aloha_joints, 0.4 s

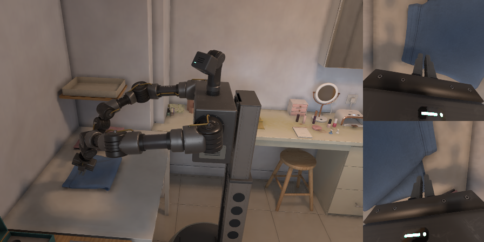R joints 84 13 -107 56 -51 -7 43, 728 -145 93, 39 11 -92, 92 0 39, 7. L joints 84 5 -108 54 -46 -1 50, 713 41 95, 35 -25 -90, -93 -1 -36, 6. Torso joints 749. Base. Camera 152 1264 1062, 3 -89 -46, -100 -5 3
[1.464, 0.082, -1.891, 0.944, -0.811, -0.025, 0.871, 0.06, 1.465, 0.219, -1.859, 0.980, -0.892, -0.119, 0.758, 0.06, 0.749, 0.000, 0.000, 0.000]

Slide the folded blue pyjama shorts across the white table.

[1.456, 0.055, -1.881, 0.883, -0.903, 0.099, 0.870, 0.07, 1.461, 0.213, -1.867, 0.911, -0.983, -0.014, 0.734, 0.08, 0.749, 0.000, 0.000, 0.000]
